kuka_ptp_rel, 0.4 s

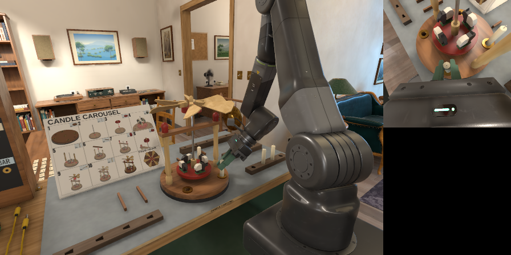R joints 21 37 115 69 46 -140, 398 6 950, 34 59 -74, 87 -49 1, 15. Torso joints 532. Base. Camera -129 443 1319, 82 -49 -31, -53 -85 -4

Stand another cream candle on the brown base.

PTP_REL {A1 0.22, A2 0.15, A3 -0.01, A4 0.19, A5 0.27, A6 -0.35}
GRIP(30.5)
